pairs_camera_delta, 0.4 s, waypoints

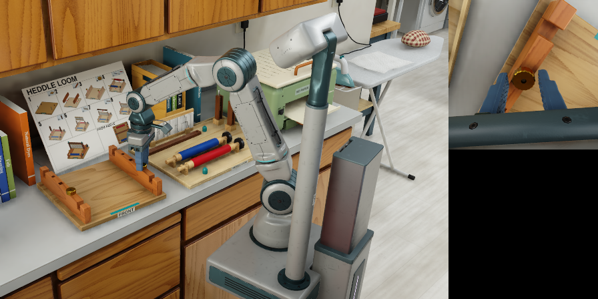R -263 45 1845, -5 88 48, -25 45 -86, 37. Base. Camera 1017, 5 -88 -47

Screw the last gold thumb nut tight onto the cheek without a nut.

position x=+0 y=+0 z=+0 rotation rx=+2.5 ry=-49.2 rz=-26.8
